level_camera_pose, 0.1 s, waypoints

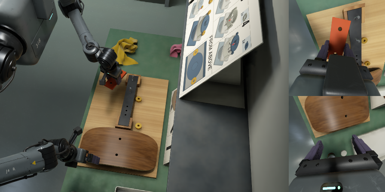R -183 1174 498, 34 91 23, 93 -29 -25, 94. L -96 1229 949, 9 98 19, 86 2 -51, 49. Base. Camera 1349, 4 82 57, 100 -5 0
R454794375534591523593471475094 L476807487509598519586502449049 B500500500

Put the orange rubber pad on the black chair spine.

R454794374 L486810487504597526598501482044
